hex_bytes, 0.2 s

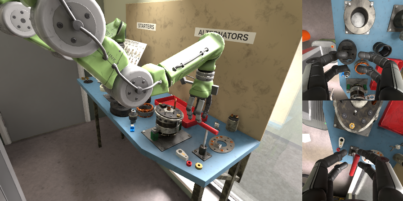R 191 331 569, 0 100 1, 61 0 79, 25, tips 19 -20 147, 18 20 147, -18 21 146, -18 -21 146. L -167 307 957, 1 100 -1, 82 0 58, 22, tips 18 19 131, 18 -19 130, -18 -18 130, -18 18 130. Base. Camera 500, 2 43 90, 100 -4 0

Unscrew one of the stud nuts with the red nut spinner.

6DF84D83681280CA64CDB8008008008008008008008008008008008007FC8017FF800800800D39800800800800800800800800800800800800800800800
